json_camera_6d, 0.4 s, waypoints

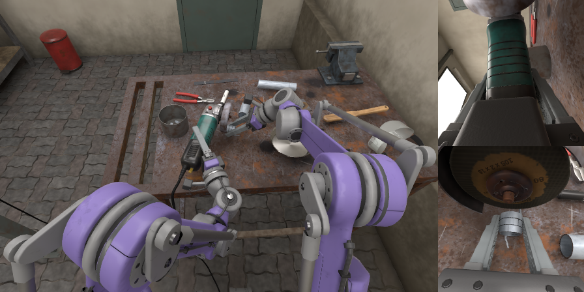R 43 -61 846, -68 28 68, 28 -76 59, 35. L -72 -28 731, -39 -76 52, -6 59 81, 60. Camera 665, 0 -60 -80
{"right": {"position": [0.043, -0.061, 0.846], "rotation": [-0.683, -0.585, -0.437, 0.278, -0.762, 0.585], "gripper": 0.035}, "left": {"position": [-0.072, -0.028, 0.731], "rotation": [0.919, -0.281, 0.276, -0.062, 0.589, 0.806], "gripper": 0.060}}

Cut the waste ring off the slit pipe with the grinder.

{"right": {"position": [0.043, -0.058, 0.851], "rotation": [-0.690, -0.582, -0.430, 0.278, -0.762, 0.585], "gripper": 0.025}, "left": {"position": [-0.062, -0.024, 0.733], "rotation": [0.909, -0.307, 0.281, -0.054, 0.584, 0.810], "gripper": 0.050}}
